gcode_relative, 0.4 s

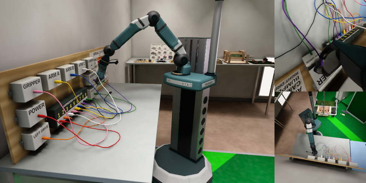R 524 -383 154, -3 -72 -69, 65 51 -56, 9, tips 17 30 106, 18 65 108, 6 43 74. Base. Camera 1203 758 491, -65 -69 -31, -73 69 -1

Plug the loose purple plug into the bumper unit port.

G91 G1 X0.0 Y0.0 Z1.0 A0.0 B0.0 C0.0 S0.4
M100 (thumb) 0.1 5.2 0.0
M100 (index) 0.7 -8.7 -0.3
